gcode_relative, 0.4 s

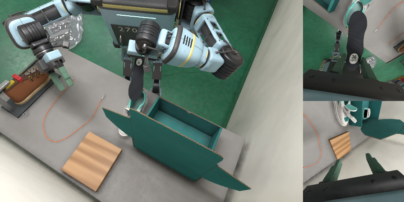R 494 -222 1121, 57 52 -63, 13 71 70, 70. L 327 37 1109, -28 -20 -94, 6 -98 19, 43. Base. Camera 878 130 1747, -50 -3 -87, -11 99 3

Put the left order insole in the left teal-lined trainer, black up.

T1 G91 G1 X4.4 Y-1.4 Z-5.1 A-8.4 B-5.0 C3.1 S70.2
T2 G91 G1 X-23.2 Y19.4 Z-19.1 A1.8 B-1.9 C-1.1 S41.6
